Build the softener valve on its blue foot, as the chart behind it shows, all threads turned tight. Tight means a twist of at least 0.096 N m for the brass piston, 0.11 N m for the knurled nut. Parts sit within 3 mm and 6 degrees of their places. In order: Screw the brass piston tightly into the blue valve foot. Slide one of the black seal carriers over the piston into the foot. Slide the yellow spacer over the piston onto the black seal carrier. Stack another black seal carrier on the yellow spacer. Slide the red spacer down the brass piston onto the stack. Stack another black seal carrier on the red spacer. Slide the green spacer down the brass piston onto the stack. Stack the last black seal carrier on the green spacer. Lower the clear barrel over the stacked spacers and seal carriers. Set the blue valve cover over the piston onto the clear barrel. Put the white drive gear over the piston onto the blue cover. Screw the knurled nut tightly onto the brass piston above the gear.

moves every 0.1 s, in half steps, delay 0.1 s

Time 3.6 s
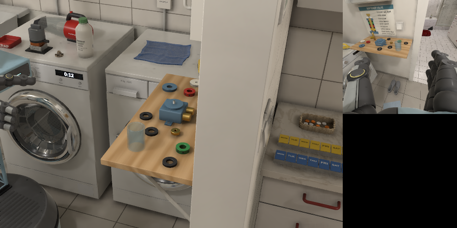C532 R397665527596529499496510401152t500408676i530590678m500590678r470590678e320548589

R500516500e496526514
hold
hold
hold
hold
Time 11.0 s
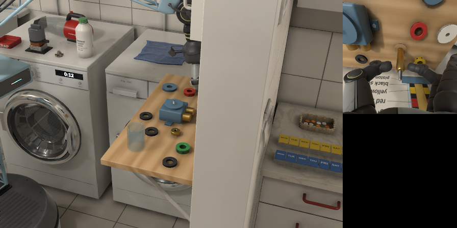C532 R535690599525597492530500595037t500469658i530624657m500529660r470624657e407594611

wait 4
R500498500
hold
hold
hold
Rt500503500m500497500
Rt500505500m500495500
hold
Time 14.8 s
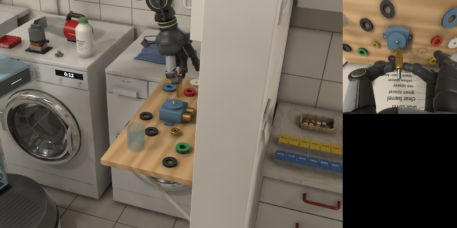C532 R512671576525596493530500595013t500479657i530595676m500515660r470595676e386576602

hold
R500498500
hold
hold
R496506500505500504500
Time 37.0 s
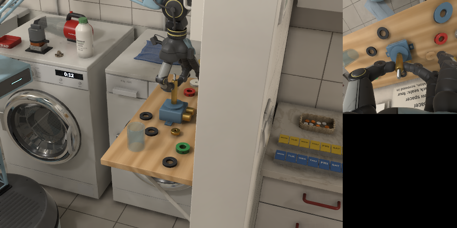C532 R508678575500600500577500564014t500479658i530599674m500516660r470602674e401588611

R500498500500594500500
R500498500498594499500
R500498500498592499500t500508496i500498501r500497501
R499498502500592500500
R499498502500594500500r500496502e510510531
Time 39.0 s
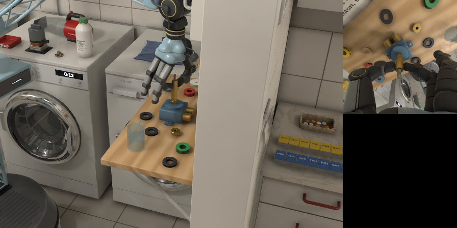C532 R507678574500600500415500448014t500479658i530595676m500516660r470596676e410598635

R499498502500592500500e514522522
R500498500500590500500
R499498502498582499500
R500498500498572499500
R500498500500548500500
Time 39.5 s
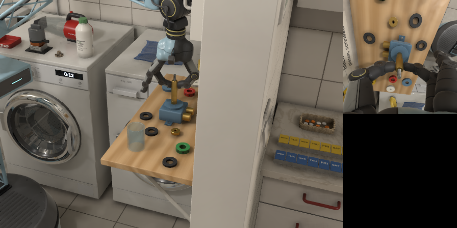C532 R507678575500600500403500525014t500479658i530595676m500516660r470596676e412603640

R500498500500522500500
hold
hold
Rt500505497m500490495r500499500
Rt500502499m500497499
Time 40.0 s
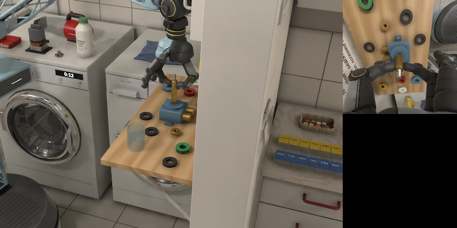C532 R508678575500600500411500546015t500478658i530595676m500516660r470595676e413605641

Rt500499500m500501500r500501500
Rr500501500
Rt500499500
Rm500500499
Rt500497499m500503499
Rt500494500i500511494m500507499r500511494
Ri500519489r500517490
Rt500498500i500520488m500504500r500520487
Rt500501500i500518488m500501500r500516489
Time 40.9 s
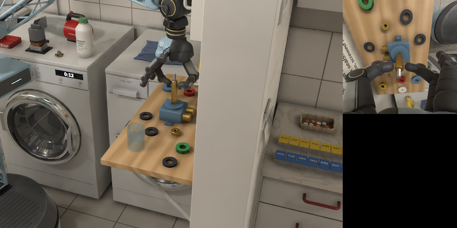C532 R508678575500600500411500546028t500473658i530604671m500523660r470605671e413605641

Ri500512491r500512491
R498500499500494500500i500508494r500508494
R498500499500474500500
R498500499500448500500i500502498r500502498
R500498500500428500500e493488486
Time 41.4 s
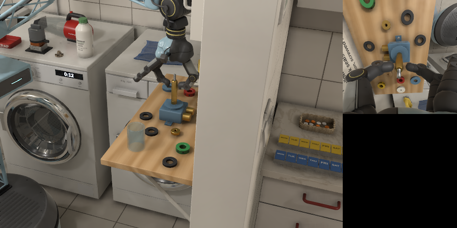C532 R507678575500600500408500539028t500473658i530624658m500525660r470623658e413604641

R501500498500416500500r500502498
R501500498502410501500r500503497
R499498497502410501500
R500498500500410500500e491482482
R502498501500408500500r500504496
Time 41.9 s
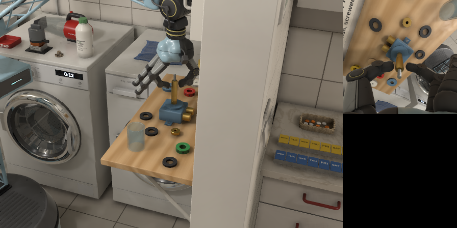C532 R508678574500600500408500460028t500473658i530624657m500525660r470622659e410599635

R500500500500406500500
R499500497500406500500
R499498497500406500500e490484480
R500498500500406500500
R502500501502406501500
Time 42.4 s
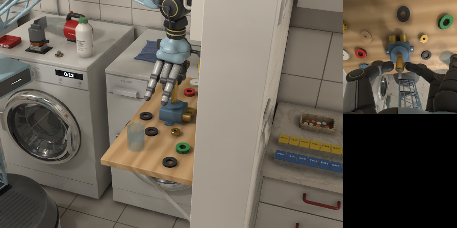C532 R508678574500600500461500408028t500473658i530624657m500525660r470622659e408595630

R500500500502406501500
R501500498500408500500
R500500500500408500500e492488481
R500498500500406500500
R500498500502406501500
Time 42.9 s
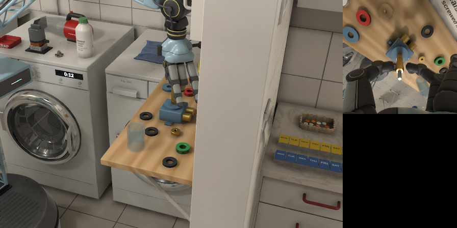C532 R508678575500600500543500410028t500473658i530624657m500525660r470622659e405592624

R500500500502406501500
R501500498500406500500
R500500500501406498500e492492481
R499498502500406500500
R498500499502406501500
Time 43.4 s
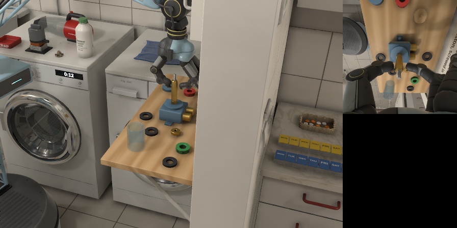C532 R508678575500600500596500473028t500473658i530624657m500525660r470622659e403589618

R500500500500406500500
R498500499500408500500
R499500502500408500500
R500500500502406501500
R501500498502406501500
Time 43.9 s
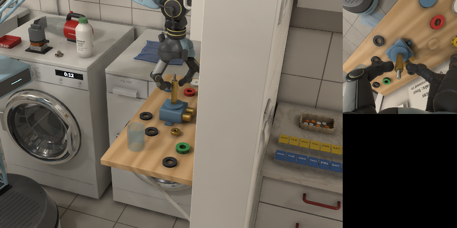C532 R508678575500600500584500554028t500473658i530624657m500525660r470622659e400587611

R500500500500406500500e494496480
R497500501500406500500
R497500501500412500500
R499500497500424500500
R500500500500442500500
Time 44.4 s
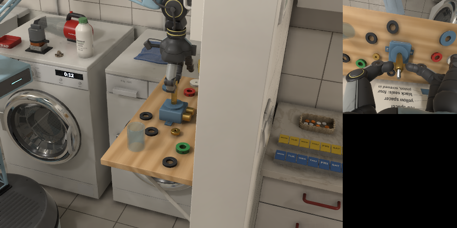C532 R508678575500600500516500599028t500473658i530624657m500525660r470622659e399586605

R499500502500470500500
hold
hold
hold
Rt500503500m500497500r500503497
Rt500505500m500495500
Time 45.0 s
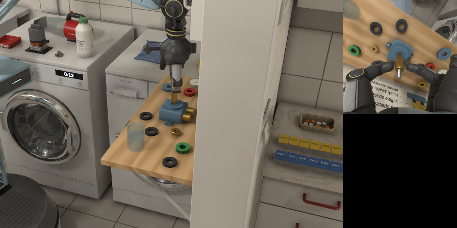C532 R508678575500600500489500599028t500473658i530624657m500525660r470622659e398586602

hold
Rt500504500m500495500r500503497
Rt500498500m500495500
Rm500495500
Rt500501499m500498499
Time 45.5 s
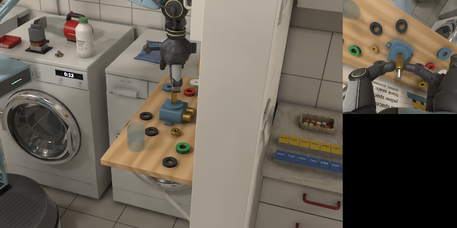C532 R508678575500600500490500599018t500477658i530624657m500519660r470621660e398586602

Rt500506497i500495504m500492495r500501499
Rt500511495i500493506m500486491r500497502
Rt500511494i500492506m500483490r500494505
R500498500500508500500t500511495i500492506m500482491r500493505
R500496500500530500500t500511495i500492506r500495503
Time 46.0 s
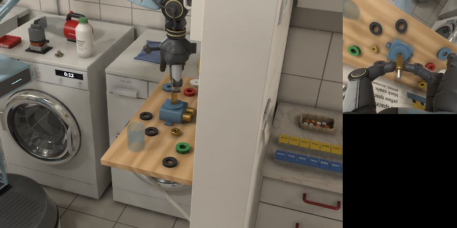C532 R508678575500600500490500600014t500479657i530617663m500516659r470614666e398586602

R500496500500556500500i500492505r500496503
R501498498500578500500i500492505r500493504e508504526
R500498500500590500500i500492505
R500498500500594500500i500492505r500496502
R500498500500594500500i500492504r500495502
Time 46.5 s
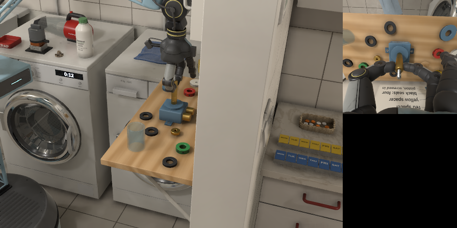C532 R508678575500600500541500591014t500479657i530606670m500516659r470605672e399587607

R500498500498592499500i500491504r500495503
R500498500498592499500i500493503r500494503
R498498499500594500500r500495502e510506531
R498498499500594500500
R500498500500594500500r500497501
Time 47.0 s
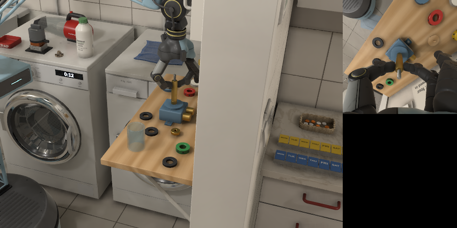C532 R508678575500600500595500530014t500479657i530595676m500516660r470598675e401588613

R498498499500594500500
R498498499500594500500
R499498502497592501500
R499498502500592500500
R499498502500594500500e510512529
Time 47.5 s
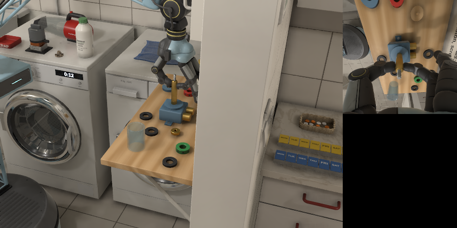C532 R508678574500600500586500449014t500479657i530595676m500516660r470595676e403590619

R497498501500594500500
R499498502498592499500
R499498502500592500500
R499498502500594500500
R499498502500594500500e511516527
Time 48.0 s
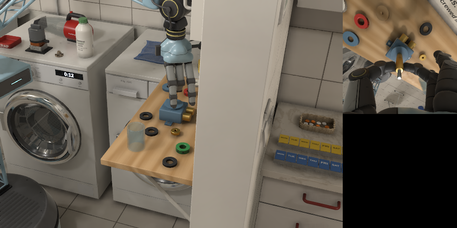C532 R508678574500600500519500402014t500479658i530595676m500516660r470595676e406593626

R499498502500594500500
R499498502500594500500
R499498502500594500500
R498498504500594500500
R498498504500594500500e513520528
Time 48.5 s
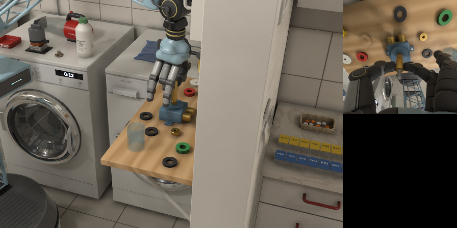C532 R508678574500600500440500420014t500479658i530595676m500516660r470595676e408596632

R499500502500594500500
R502500501499594502500
R501500498500594500500
R502500496498592499500
R500500496500584500500
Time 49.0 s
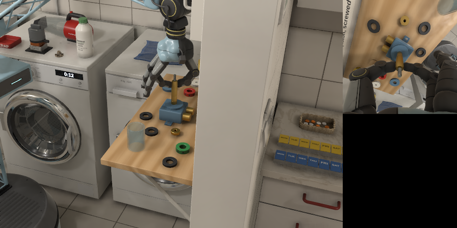C532 R507678575500600500400500491013t500480657i530595676m500516660r470595676e411601638

R499500493500572500500e514522513
R498500490500550500500
R496500489500524500500
hold
hold
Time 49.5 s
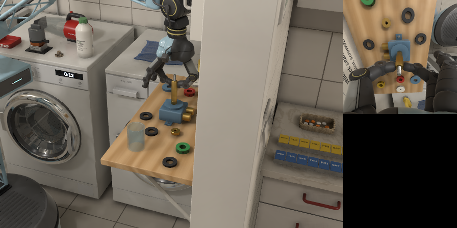C532 R508678576500600500410500543012t500480658i530595676m500515660r470595676e413605642

Rt500507496m500487493
Rt500502499m500496498
Rt500499500m500501500
hold
R495500491t500499500m500501500
Rt500499500
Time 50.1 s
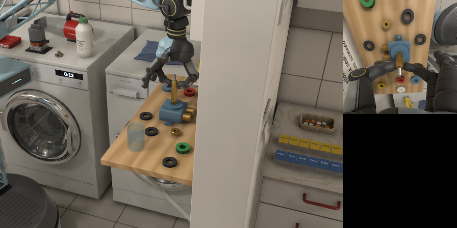C532 R508678575500600500410500543016t500478658i530595676m500518660r470595676e413605642

Rt500497499i500502499m500503499r500502499
Rt500493500i500512494m500508499r500512494
Rt500489499i500520489m500512499r500517491
Rt500489500i500517490m500512500r500516490
Rt500489503i500514490m500511502r500516489
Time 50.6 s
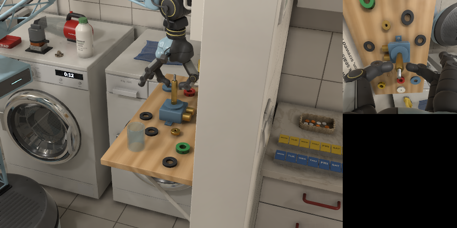C532 R508678575500600500410500543034t500470657i530609668m500527659r470608670e413605641

Rt500494502i500511492r500513490
Ri500508494r500510492
Ri500506495
hold
R500498500
